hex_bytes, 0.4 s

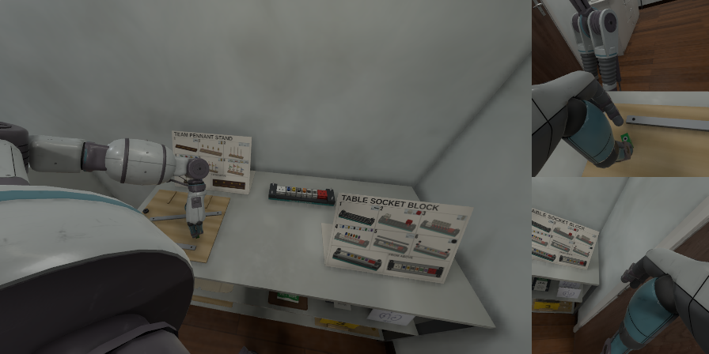R 465 142 -284, 0 100 0, 56 0 83, 119, tips 21 -14 152, 30 130 154, 6 130 154. L -294 661 374, -22 97 -8, -38 -1 92, 17, tips 21 -32 153, 23 -84 155, 9 -54 93. Base. Head 34 44. Camera 731, 0 70 72, 100 0 0

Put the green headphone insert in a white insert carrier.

8008008008008008000008008008008008008008008008007DE7F986181A809808DC0800800800800800800800800800800800800800800
